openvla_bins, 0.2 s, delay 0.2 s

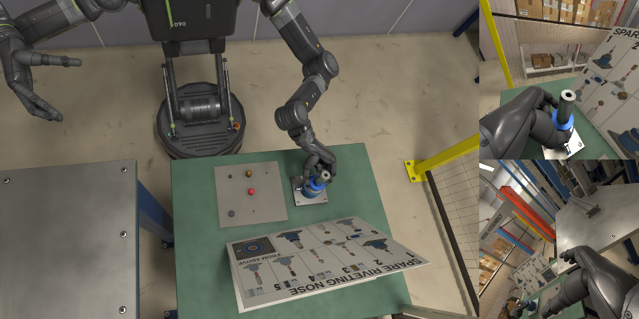R -353 -146 590, 93 29 22, -23 94 -24, 96, tips 15 -12 123, 21 106 124, 4 106 125, -13 107 122, -28 104 102. L 235 66 874, -6 89 45, -100 -4 -5, 27, tips 15 -16 124, 16 -72 125, 6 -44 70, -10 -40 62, -21 -40 56. Base. Camera 911, 7 -35 -93

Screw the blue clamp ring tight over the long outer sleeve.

128 128 128 128 128 128 255 128 128 128 128 128 128 128 128 128 128 128 128 128 128 128 129 128 128 125 136 154 33 128 128 128 128 129 128 128 128 127 128 128 127 127 128 127 128 128 128
